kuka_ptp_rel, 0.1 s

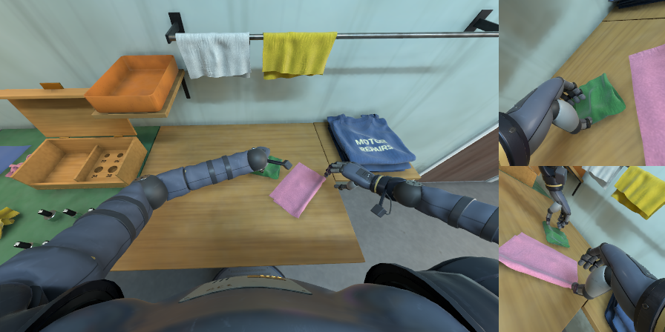R joints -38 83 0 112 -13 9 76, 433 -340 901, 32 23 -92, 74 54 39, 40, tips 15 20 124, 21 74 125, 4 74 126, -12 75 122, -28 77 109. L joints 52 8 -80 85 16 -69 64, 549 -86 856, 7 -2 -100, -96 27 -7, 40, tips 15 -19 124, 21 -74 125, 4 -74 125, -12 -75 122, -28 -77 109. Torso joints 752. Base. Head -3 54. Camera 123 -4 1453, 58 -3 -81, -5 -100 0

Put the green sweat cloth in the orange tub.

R: PTP_REL {A1 -0.11, A2 0.00, A3 0.11, A4 0.03, A5 -0.01, A6 -0.02, A7 0.00}
R: GRIP(39.5)
L: PTP_REL {A1 -0.11, A2 0.11, A3 -0.10, A4 0.15, A5 -0.07, A6 0.16, A7 -0.08}
L: GRIP(40.1)
